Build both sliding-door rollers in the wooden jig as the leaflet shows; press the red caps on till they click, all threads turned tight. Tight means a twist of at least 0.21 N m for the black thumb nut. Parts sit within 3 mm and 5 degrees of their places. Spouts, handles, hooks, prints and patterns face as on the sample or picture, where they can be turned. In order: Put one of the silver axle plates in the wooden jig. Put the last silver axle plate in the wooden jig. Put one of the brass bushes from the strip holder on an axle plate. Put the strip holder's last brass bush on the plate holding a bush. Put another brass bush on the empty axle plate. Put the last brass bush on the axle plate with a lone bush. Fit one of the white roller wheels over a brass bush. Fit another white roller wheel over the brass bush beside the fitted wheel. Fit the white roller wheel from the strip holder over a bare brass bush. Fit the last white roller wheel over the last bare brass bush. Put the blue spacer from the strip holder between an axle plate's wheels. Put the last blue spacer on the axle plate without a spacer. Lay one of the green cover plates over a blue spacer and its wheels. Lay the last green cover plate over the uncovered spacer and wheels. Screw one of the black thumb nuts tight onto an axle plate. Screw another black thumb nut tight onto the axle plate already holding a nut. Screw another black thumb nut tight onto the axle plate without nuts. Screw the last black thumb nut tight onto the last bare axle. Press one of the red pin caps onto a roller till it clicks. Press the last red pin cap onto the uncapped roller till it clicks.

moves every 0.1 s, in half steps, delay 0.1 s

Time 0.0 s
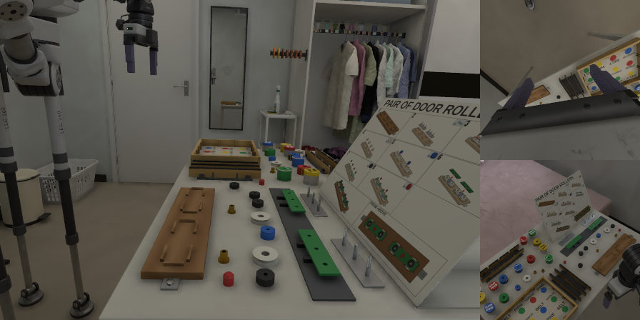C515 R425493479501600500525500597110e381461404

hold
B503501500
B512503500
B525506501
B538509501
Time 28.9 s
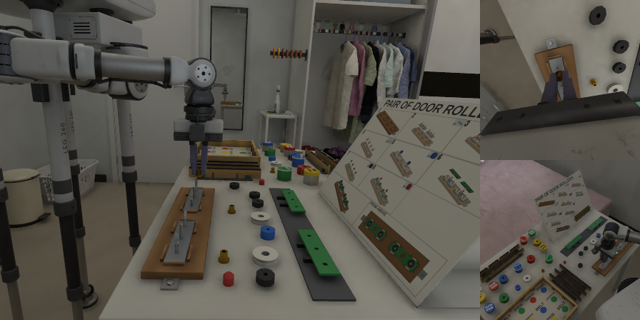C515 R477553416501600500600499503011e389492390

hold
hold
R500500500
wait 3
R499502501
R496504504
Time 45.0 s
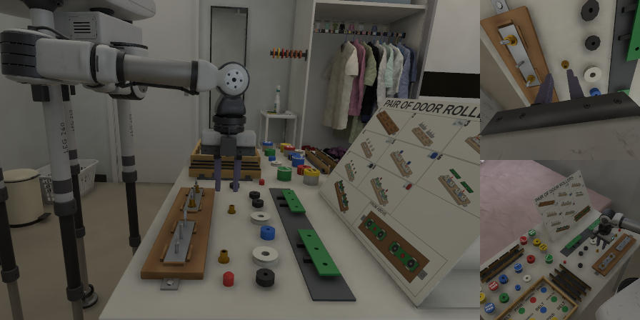C515 R497557398500600500600500503028e406493387

R506518500
R501508499
hold
hold
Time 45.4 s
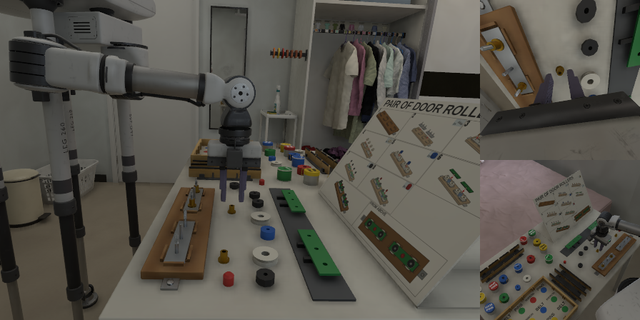C515 R499562398500600500600500503028e408495387

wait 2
R499506501
R499514501
R500524500
R500528500500500500472
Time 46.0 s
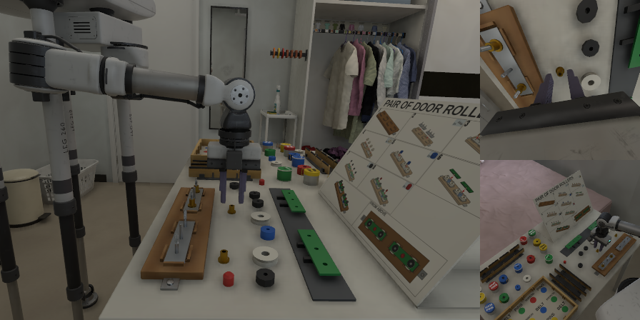C515 R499563398500600500600500503028e408496387

R500522500
R500512500
hold
R500502500
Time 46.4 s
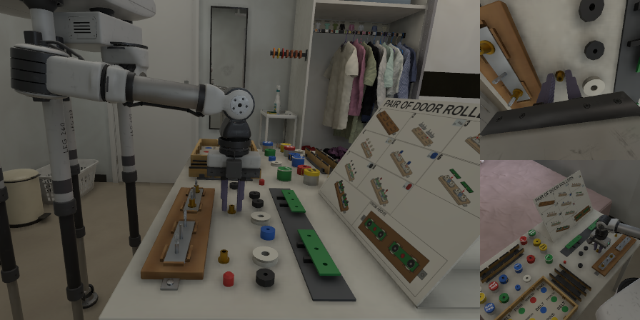C515 R499567398500600500600500503015e409498387

hold
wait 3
R499490499
R496476496
R490456484
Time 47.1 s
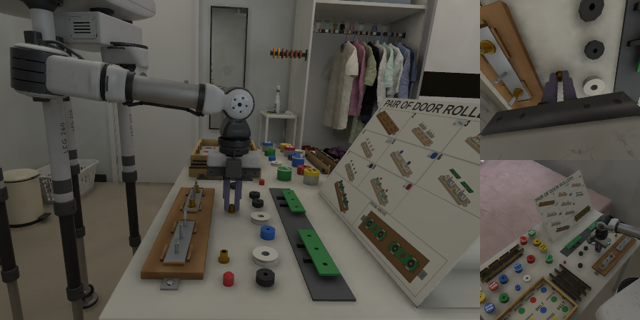C515 R498566398500600500600500503011e408498387

R479442470e472478503
R460442446
R445452425
R436468414
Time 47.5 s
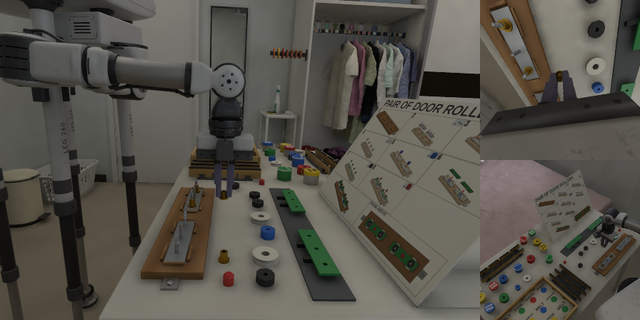C515 R492555390501600500600499503011e403494388

R437482415
R447494428
R460500444
R474506466
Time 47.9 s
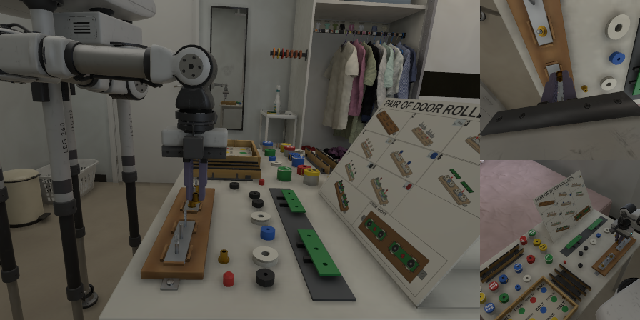C515 R481552374501600500600499503011e391492390

R487508485
hold
hold
hold
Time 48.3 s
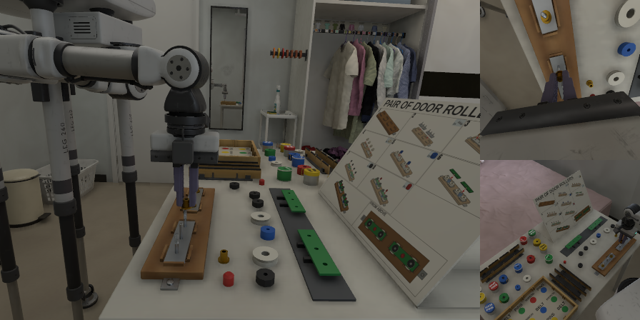C515 R478553370500600500600500503011e389492390

R500500500
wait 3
R499502501
R496506504
R494508506
R497510503
R500510500
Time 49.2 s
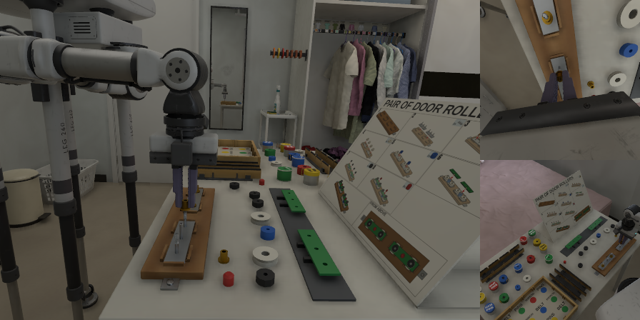C515 R477554371500600500600500503011e388493390

R500512500
R500512500
R500512500
R500512500
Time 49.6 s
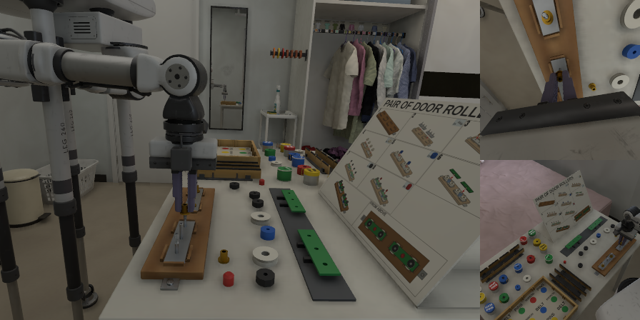C515 R477556371500600500600500503011e388494390

R500512500
R500512500
R501512501
R501512501
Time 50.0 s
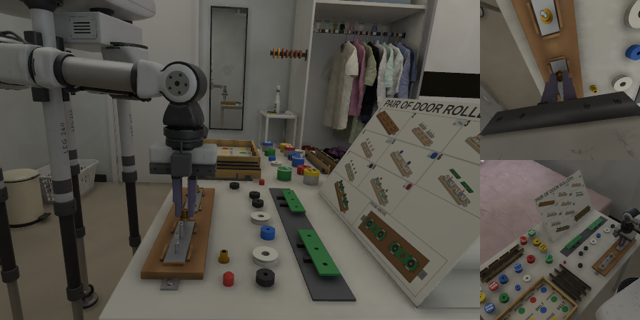C515 R477559371500600500600500503011e388495390

R500500500
hold
hold
hold
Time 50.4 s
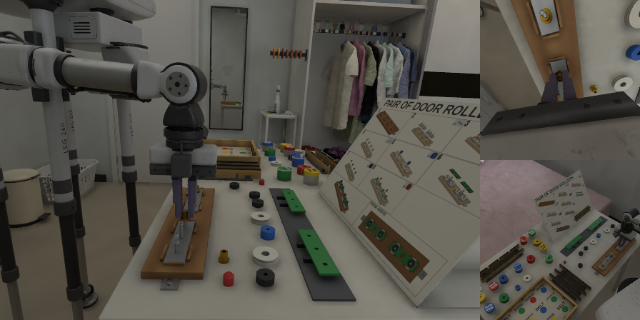C515 R477559371500600500600500503011e388495390

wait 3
R501500501
R503502503
hold
R503502503
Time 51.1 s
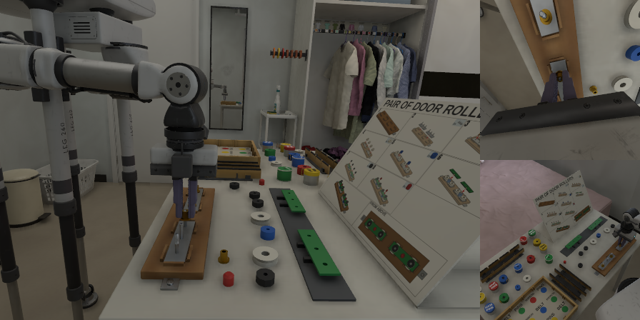C515 R478559371500600500600500503011e388495390

hold
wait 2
R501502501
R500504500
R499506499
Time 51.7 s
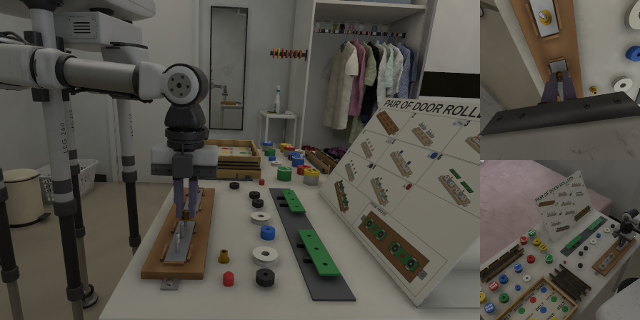C515 R478559371500600500600500503011e389495390

R499510499
R500512500
R500512500
R500512500
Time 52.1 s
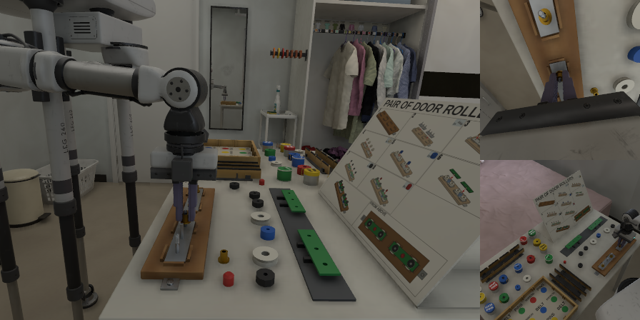C515 R478561371500600500600500503011e388496390

R500512500
R500508500
hold
hold
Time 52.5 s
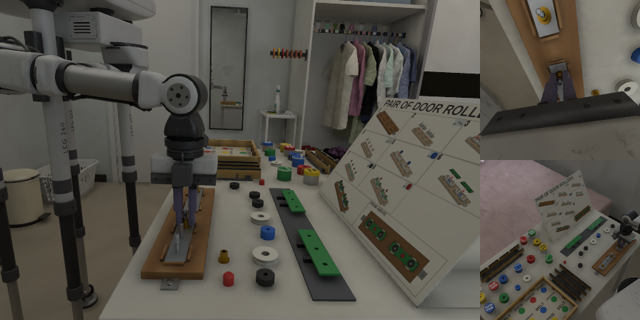C515 R478563371500600500600500503011e388497390

R500502500500500500513
hold
hold
hold
hold
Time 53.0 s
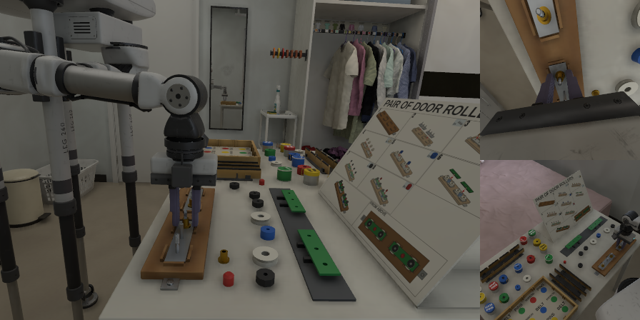C515 R478563371500600500600500503024e388497390

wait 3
R500492500
R501480499
R503462494
R507450490
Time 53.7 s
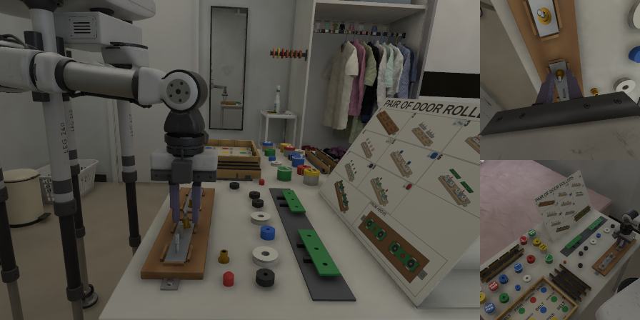C515 R478560371500600500600500503024e388496390

R523454477
R539468460
R555488445
R565504435
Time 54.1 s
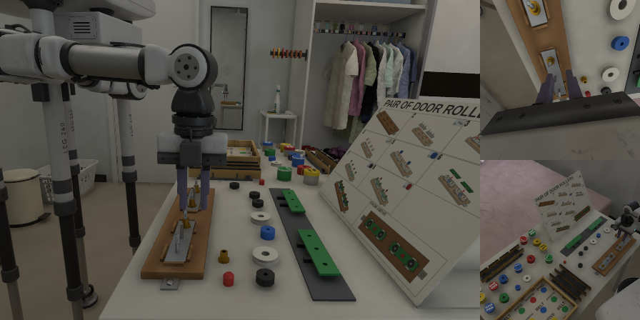C515 R483552365501600500600499503024e394492389

R563520436
R553530446
R534538466
R515540484
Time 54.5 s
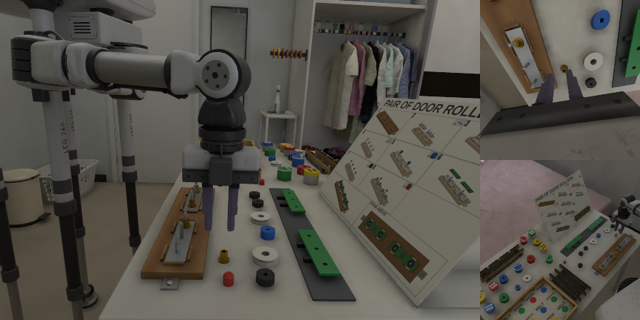C515 R495556353500600501600500503024e409494387

R504532496
R500518497
hold
hold
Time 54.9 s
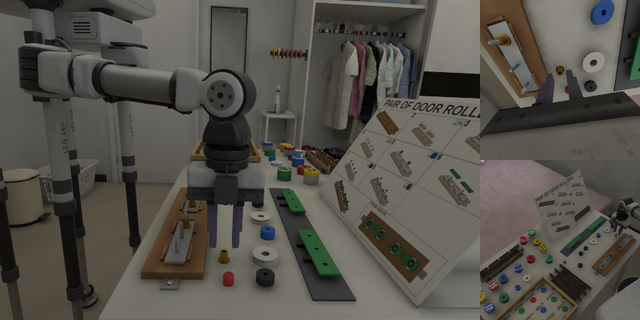C515 R497561352501600500600499503024e412498387

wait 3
R501506501500500500504
R501514501
R501524501
R500528500500500500472
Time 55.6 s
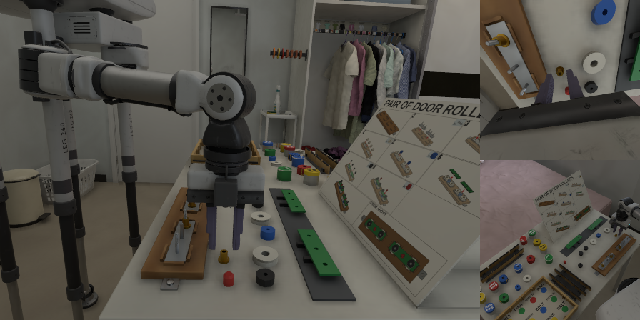C515 R497563352501600500600499503028e412498387

R500524500
R500514500
hold
hold
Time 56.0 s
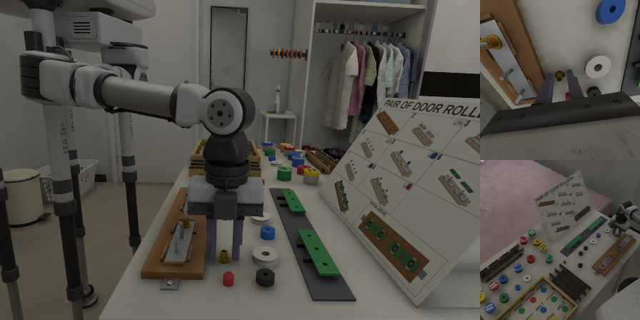C515 R497567352501600500600499503026e412501387

hold
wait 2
R500490500
R497476500
R489454497
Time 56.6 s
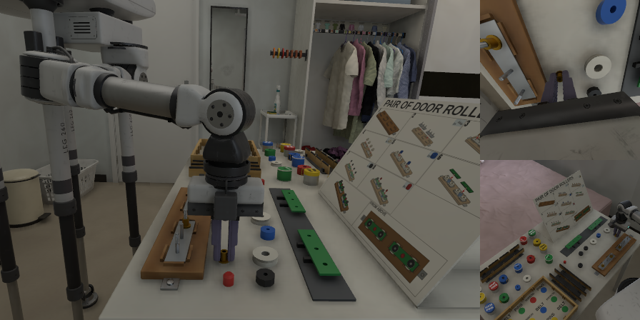C515 R497567352501600500600499503011e412500387

R477438494
R453438490
R433448488
R429470486
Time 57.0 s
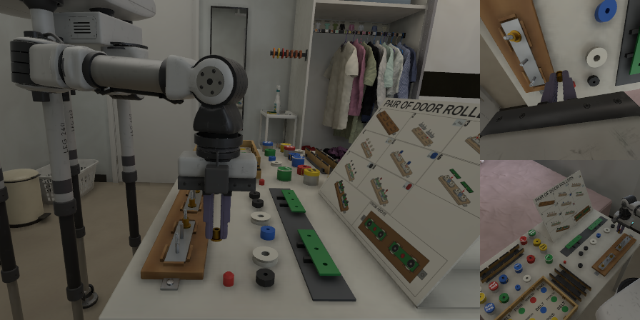C515 R493557352501600500600499503011e408495387

R441488489
R463504495
R483508497
hold
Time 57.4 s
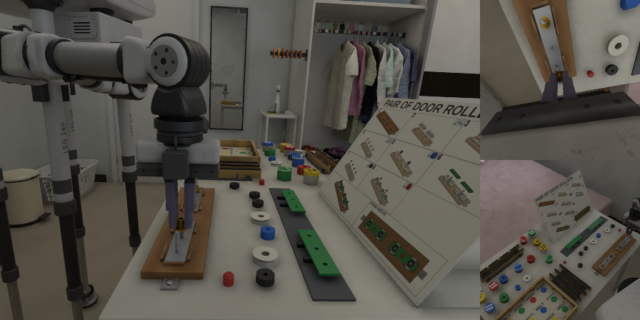C515 R480552349501600500600499503011e397492388

hold
hold
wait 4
R499502501
R496504504
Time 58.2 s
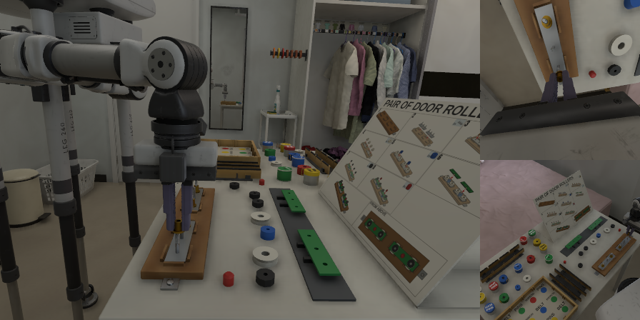C515 R479553349500600500600500503011e397493388

R494508506
R496510504
R499510501
R500510500
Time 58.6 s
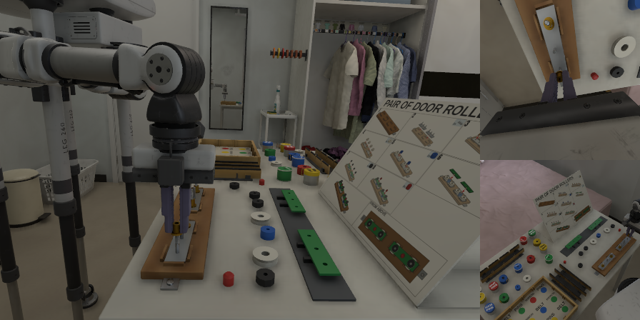C515 R478555350500600500600500503011e396493389

R500512500
R500512500
R500512500
R500512500
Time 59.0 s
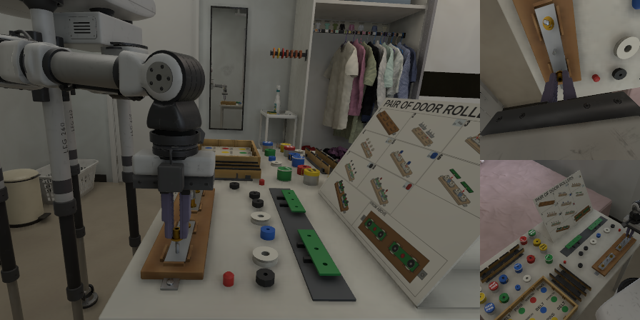C515 R478557350500600500600500503011e396494388

R500512500
R500512500
R500512500
R500512500
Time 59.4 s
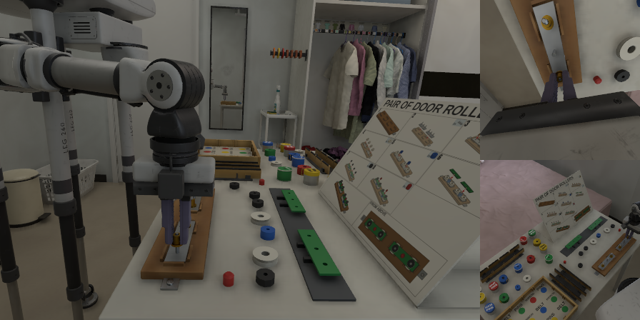C515 R478559350500600500600500503011e396496388

R500512500
R500512500
R500512500
R500510500
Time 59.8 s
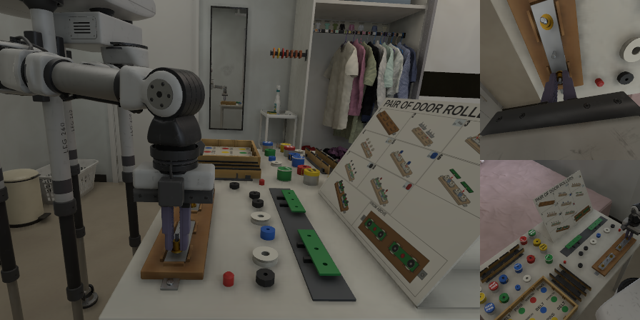C515 R478562350500600500600500503011e396497388

R500506500
hold
hold
R500502500500500500513
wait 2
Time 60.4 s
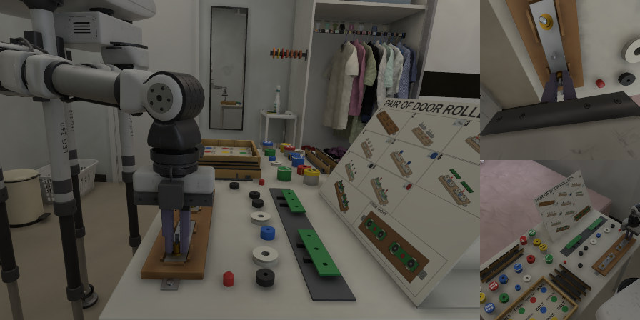C515 R478563350500600500600500503011e396498388

hold
hold
hold
R501490499
R503476500
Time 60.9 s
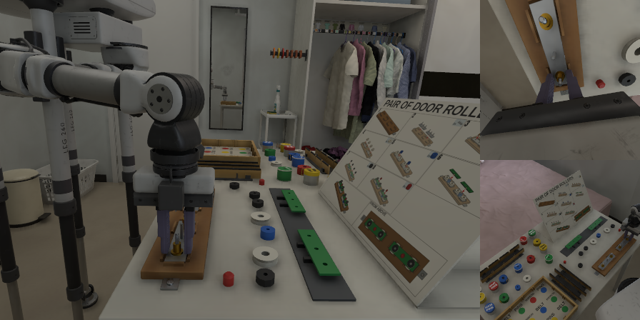C515 R478563350500600500600500503024e396498388

R510454501
R520440503
R550448504
R579468508500500500532
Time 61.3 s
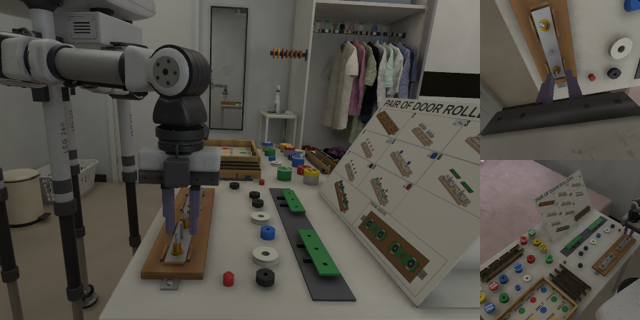C515 R480555350501600500600499503024e397494388

R603490512
R609506512
R606522512
R595534509
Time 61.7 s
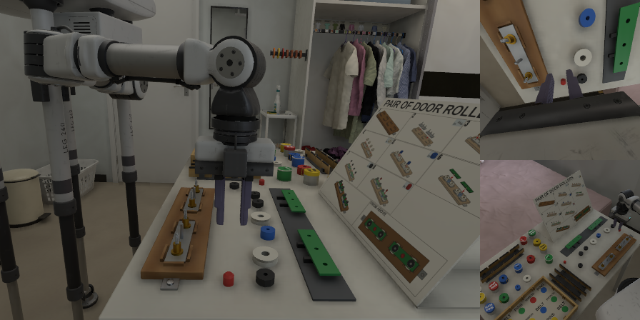C515 R502552353500600500600500503032e415492387

R564544507
R533548504
R510538501
R503522500
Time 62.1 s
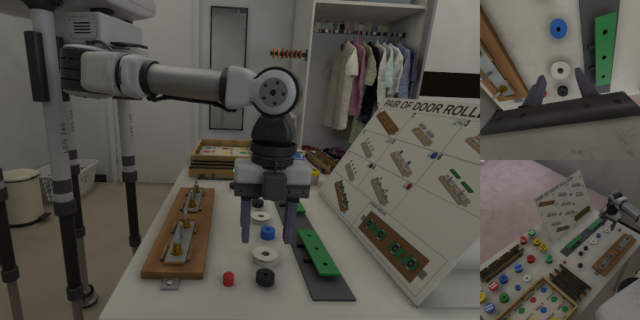C515 R514561354500600500600500503056e429497388

hold
hold
R499500499
hold
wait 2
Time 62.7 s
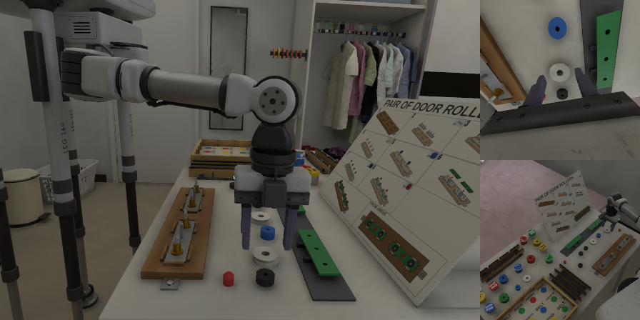C515 R514563354501600500600499503056e429499388

R500506500
R500514500
R500522500
R500526500500500500460
R500520500500500500460
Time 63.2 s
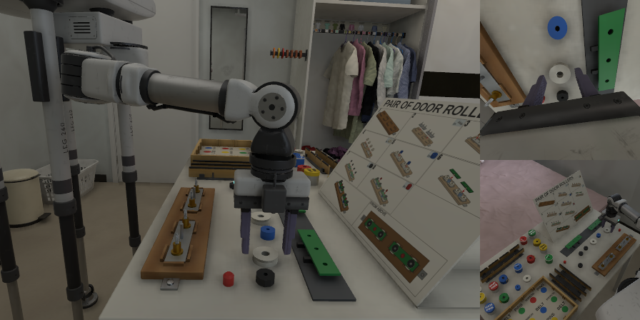C515 R514565354501600500600499503056e429500388

R500510500500500500460
hold
R500502500500500500460
R500500500500500500490
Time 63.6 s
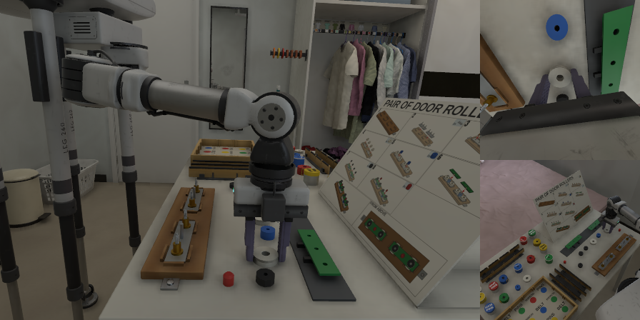C515 R514568354501600500600499503041e430501388

R500500500500500500490
R500500500500500500490
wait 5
R497490500
R494476500
R480454497
R462442493
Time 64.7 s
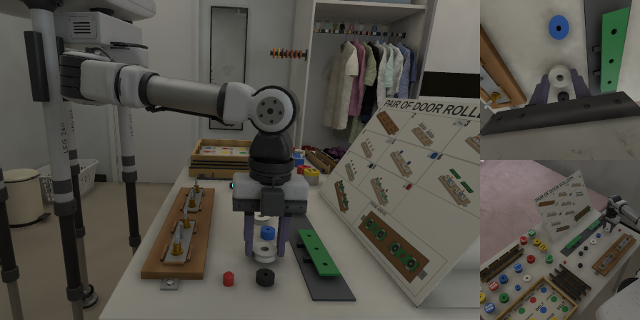C515 R513565354501600500600499503041e429500388

R431442490e432476492
R408452488
R394468485
R394482485
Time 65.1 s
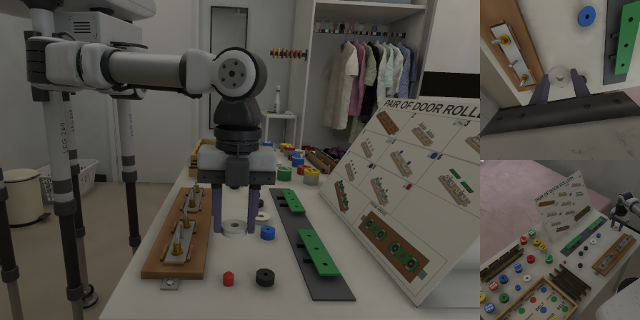C515 R498554352501600500600499503041e416495387

R409494489
R432502492
R459506496
R480508497
